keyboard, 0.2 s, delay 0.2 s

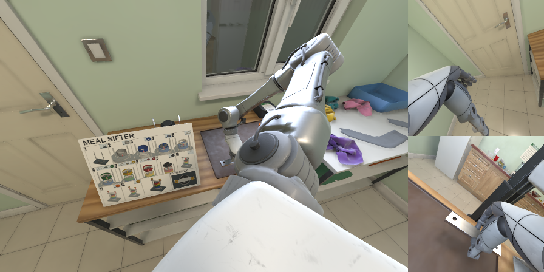R 161 573 397, 1 100 -3, 30 -4 -95, 12, tips 17 31 122, 18 71 123, 7 48 68, -11 46 61. L -621 254 -160, 0 100 0, 78 0 -62, 104, tips 9 10 133, 25 -112 135, 6 -113 135, -11 -113 131. Base. Head -51 45. Camera 626, 0 71 71, 100 0 0

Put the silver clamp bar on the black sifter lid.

R> a17 r23 w29 x12
